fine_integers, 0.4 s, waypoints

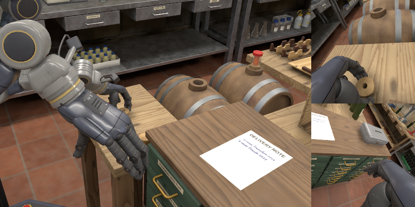R 538 -289 322, 0 0 -100, 100 0 0, 96, tips 15 -12 123, 21 106 124, 4 106 125, -13 107 122, -28 104 102. L 385 271 31, 31 -9 -95, -26 -96 0, 41, tips 15 -17 125, 24 -73 125, 6 -73 126, -10 -40 66, -21 -39 59. Base. Camera 696 -695 714, -16 83 -54, 98 21 3
53771,-28881,32231,-22194,-22187,-5,9600,1495,-1202,12307,2111,10563,12424,395,10632,12533,-1254,10667,12163,-2813,10436,10223,38473,27063,3052,30297,-4070,4972,4112,1540,-1679,12455,2351,-7284,12531,635,-7298,12555,-995,-4001,6632,-2100,-3909,5921,0,0,0

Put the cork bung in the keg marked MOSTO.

53771,-28885,32230,-22203,-22197,-6,9600,1492,-1200,12307,2112,10562,12425,393,10631,12533,-1256,10666,12164,-2814,10434,10224,38469,27068,3097,30301,-4068,4975,2289,1537,-2444,12376,2364,-6916,12552,637,-6768,12495,-995,-4001,6532,-2152,-3906,5883,-2,-3,-1
